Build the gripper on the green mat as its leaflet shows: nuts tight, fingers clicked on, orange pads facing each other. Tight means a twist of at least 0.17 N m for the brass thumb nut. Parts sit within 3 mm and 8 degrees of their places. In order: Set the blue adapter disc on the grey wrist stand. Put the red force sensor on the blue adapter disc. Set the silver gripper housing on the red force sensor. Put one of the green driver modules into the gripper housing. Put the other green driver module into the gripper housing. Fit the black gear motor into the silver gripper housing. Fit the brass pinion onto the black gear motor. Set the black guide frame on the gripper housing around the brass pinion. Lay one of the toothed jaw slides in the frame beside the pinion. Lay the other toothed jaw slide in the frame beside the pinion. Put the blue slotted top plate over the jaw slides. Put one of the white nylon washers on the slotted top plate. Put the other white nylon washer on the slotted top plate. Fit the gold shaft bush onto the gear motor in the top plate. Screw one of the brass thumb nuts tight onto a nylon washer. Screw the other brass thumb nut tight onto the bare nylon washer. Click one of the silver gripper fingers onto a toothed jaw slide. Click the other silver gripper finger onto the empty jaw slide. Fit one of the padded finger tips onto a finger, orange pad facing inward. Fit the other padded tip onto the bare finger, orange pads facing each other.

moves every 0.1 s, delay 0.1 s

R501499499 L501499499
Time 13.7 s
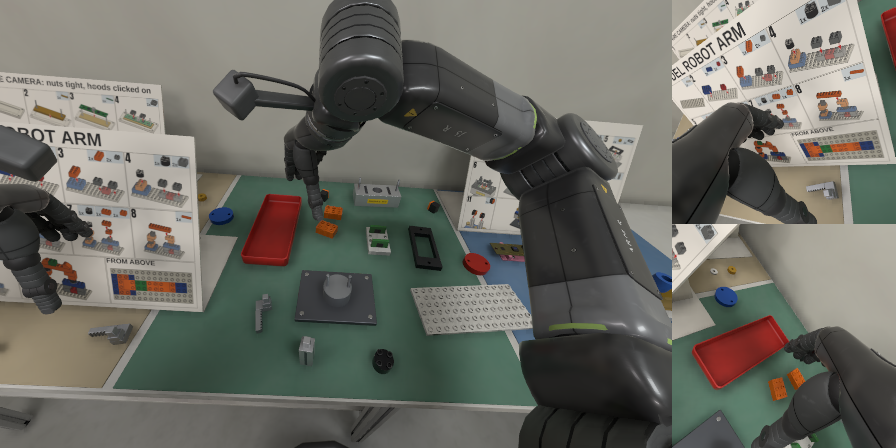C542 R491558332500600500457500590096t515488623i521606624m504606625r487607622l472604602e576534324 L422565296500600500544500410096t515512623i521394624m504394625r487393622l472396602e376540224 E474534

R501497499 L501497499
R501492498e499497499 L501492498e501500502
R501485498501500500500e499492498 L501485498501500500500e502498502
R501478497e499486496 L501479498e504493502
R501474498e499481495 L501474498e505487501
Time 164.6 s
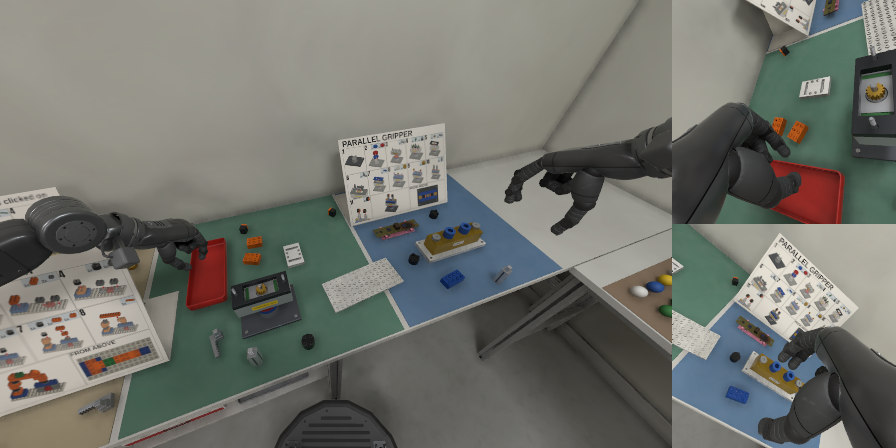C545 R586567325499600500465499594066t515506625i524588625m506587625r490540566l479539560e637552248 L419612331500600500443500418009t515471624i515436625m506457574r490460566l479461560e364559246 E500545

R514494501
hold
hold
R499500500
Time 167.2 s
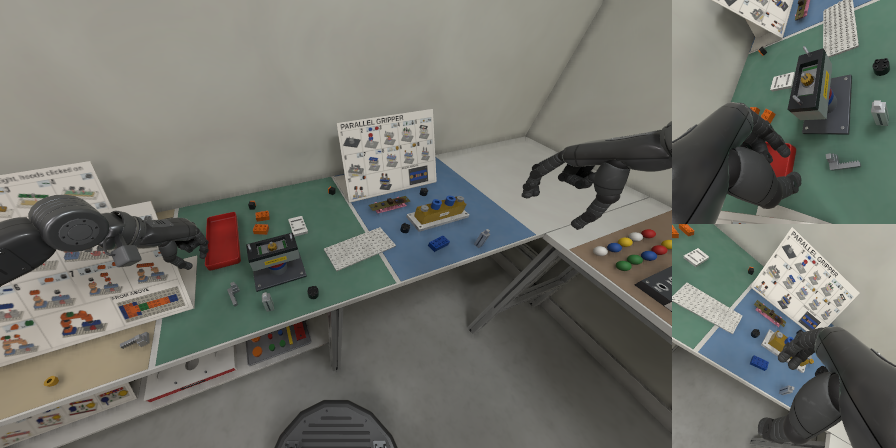C546 R591565325499600500465500594066t515506625i524588625m506587625r490540566l479539560e638552244 L419613332500600500443500418009t515471624i515436625m506457574r490460566l479461560e364560246 E500545

hold
hold
hold
hold
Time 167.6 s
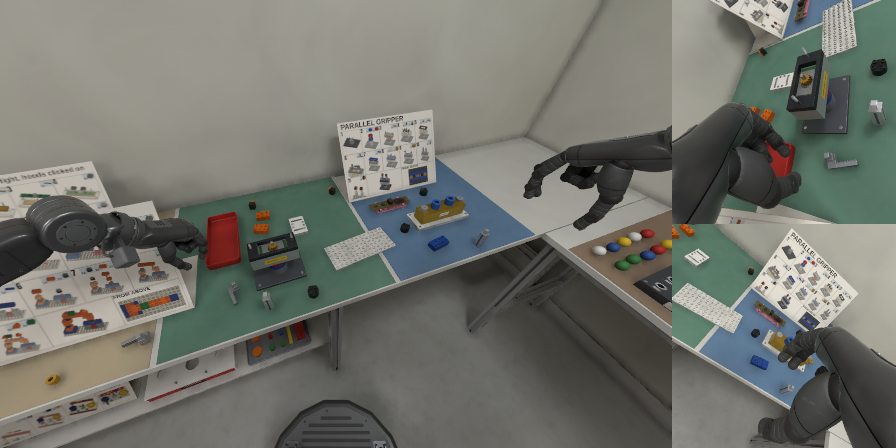C545 R591565325500600500465500594066t515506625i524588625m506587625r490540566l479539560e638552245 L419612332500600500443500418009t515471624i515436625m506457574r490460566l479461560e364559247 E500545

L503511504500504500500
L507523507500508500500
L511535510500512500500
L512539512500514500500
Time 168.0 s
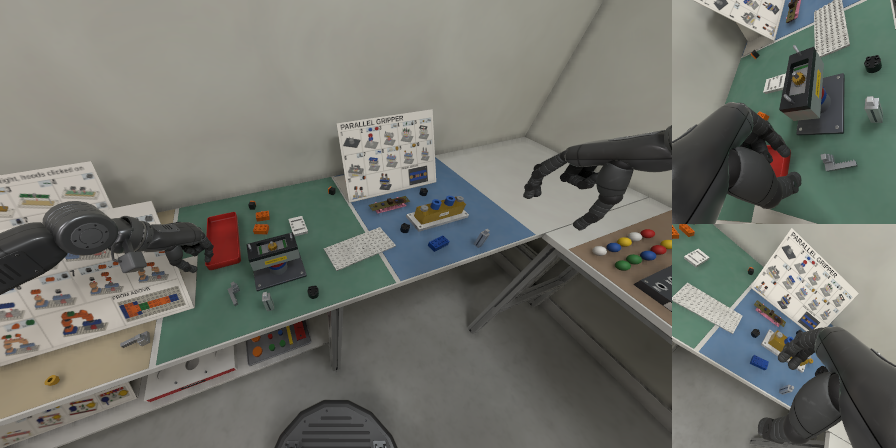C545 R591565325500600500465500594066t515506625i524588625m506587625r490540566l479539560e638552245 L420618333500600500438500422009t515471624i515436625m506457574r490460566l479461560e364561249 E500545

L513542512499516500500
L512541512500515500500
L511535511500513500500
L509529508500511500500
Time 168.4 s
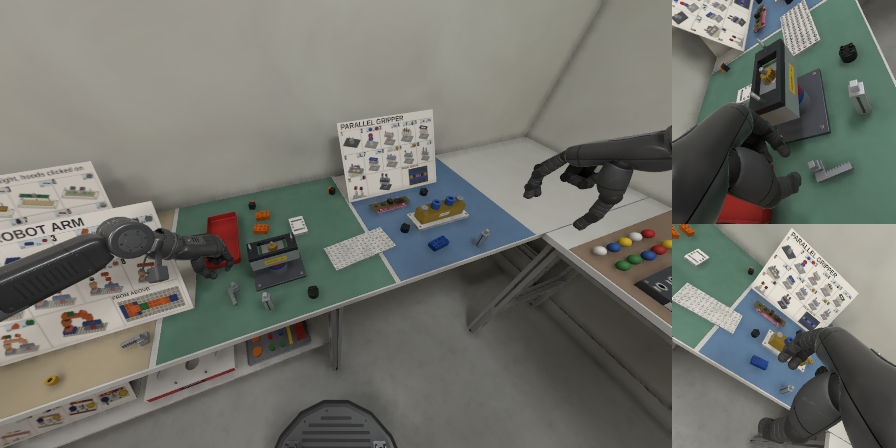C545 R591565325500600500465500594066t515506625i524588625m506587625r490540566l479539560e638552245 L425634338500600500423500436009t515471624i515436625m506457574r490460566l479461560e368570257 E500545

L505517505
hold
hold
L500499499
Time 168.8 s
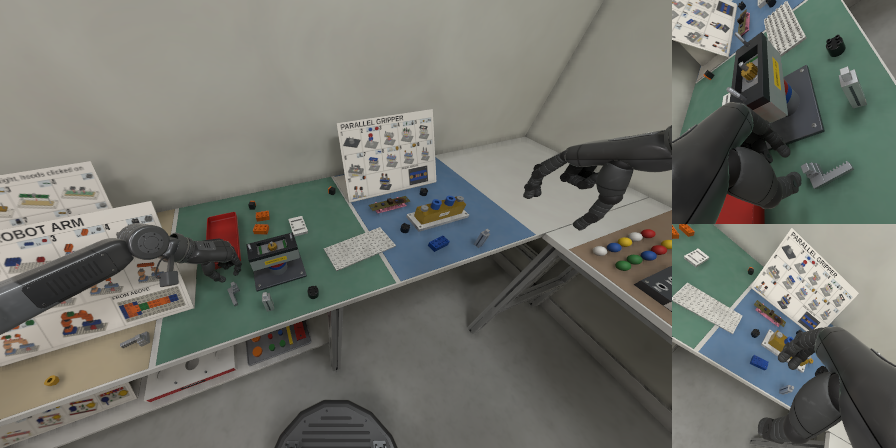C545 R591565325499600500465500594066t515506625i524588625m506587625r490540566l479539560e638552245 L427640340500600499419500442009t515471624i515436625m506457574r490460566l479461560e370575262 E500545

hold
hold
L501508498500501500500
L501517497
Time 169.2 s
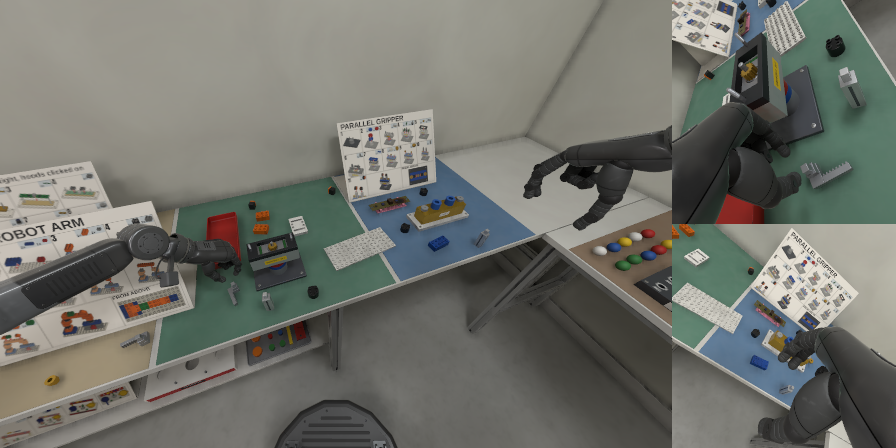C545 R591565325499600500465500594066t515506625i524588625m506587625r490540566l479539560e638552245 L427641339500600500419500442009t515471624i515436625m506457574r490460566l479461560e370575262 E500545

L501523497
L500520499t500498500i500502500
L500516499t500495500i501504500
L500512500
